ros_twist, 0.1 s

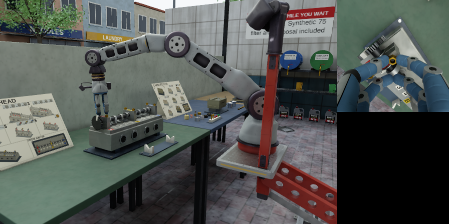R 945 276 199, -5 -6 -100, 81 -58 0, 10, tips 18 -13 147, 18 13 146, -18 7 144, -18 -7 144. Base. Camera 56 1088 441, 53 -83 -20, -84 -54 2

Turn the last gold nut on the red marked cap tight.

twist: {linear: {x: 0.039, y: -0.010, z: 0.001}, angular: {x: 0.00, y: 0.00, z: 2.11}}
gripper: {position: 0.011}
thumb: {thumb_x: 0.000, thumb_y: 0.000, thumb_z: 0.000}
index: {index_x: 0.000, index_y: 0.000, index_z: 0.000}
middle: {middle_x: 0.000, middle_y: 0.000, middle_z: 0.000}
ring: {ring_x: 0.000, ring_y: 0.000, ring_z: 0.000}
cmd_vel: {linear: {x: 0.000, y: 0.000}, angular: {z: 0.00}}
